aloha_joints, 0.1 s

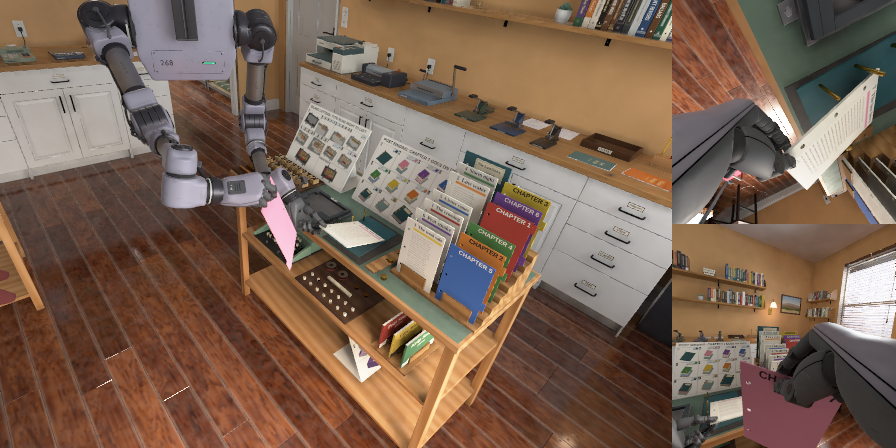R joints 48 -17 52 65 -88 -45, 565 136 355, -41 63 -66, 36 78 52, 0, tips 15 41 123, 21 52 125, 5 50 125, -12 43 56, -28 41 50. L joints -20 -3 87 -53 -35 -112, 384 363 91, 82 56 -8, 7 3 100, 0, tips 16 -41 124, 21 -54 125, 5 -50 124, -12 -43 55, -28 -40 51. Torso joints 628. Base. Camera 1421 -39 867, -76 33 -56, 34 94 8
[-0.353, -0.049, 1.514, -0.923, -0.602, -1.950, 0.00, 0.016, -0.041, 0.124, 0.021, -0.054, 0.125, 0.005, -0.050, 0.124, -0.012, -0.043, 0.055, -0.028, -0.040, 0.051, 0.838, -0.302, 0.899, 1.142, -1.539, -0.777, 0.00, 0.015, 0.041, 0.123, 0.021, 0.052, 0.125, 0.005, 0.050, 0.125, -0.012, 0.043, 0.056, -0.028, 0.041, 0.050, 0.628, 0.000, 0.000, 0.000]

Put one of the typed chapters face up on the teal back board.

[-0.344, -0.067, 1.554, -0.877, -0.685, -2.086, 0.00, 0.019, -0.077, 0.105, 0.019, -0.035, 0.116, 0.005, -0.034, 0.114, -0.012, -0.043, 0.055, -0.028, -0.040, 0.051, 0.838, -0.302, 0.899, 1.142, -1.539, -0.777, 0.00, 0.019, 0.073, 0.106, 0.019, 0.032, 0.115, 0.005, 0.032, 0.114, -0.012, 0.043, 0.056, -0.028, 0.041, 0.050, 0.628, 0.000, 0.000, 0.000]
